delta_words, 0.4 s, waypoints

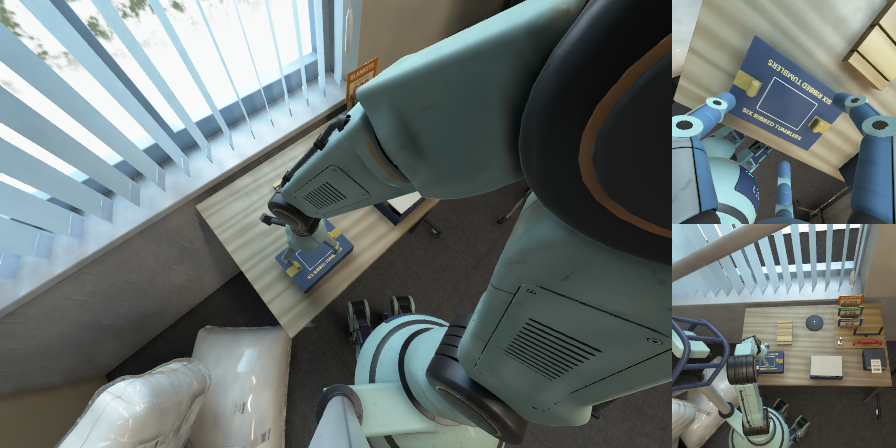R -70 558 198, -4 100 5, 70 -1 72, 120, tips 0 -68 147, 59 34 147, -59 34 147. Base. Camera 690, 0 91 42, 100 0 0

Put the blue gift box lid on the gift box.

R left 6 down 35 near 8 tipnear 4 cw 2 tipright 3 close 1t500500499i500500500m500500500 B500500500
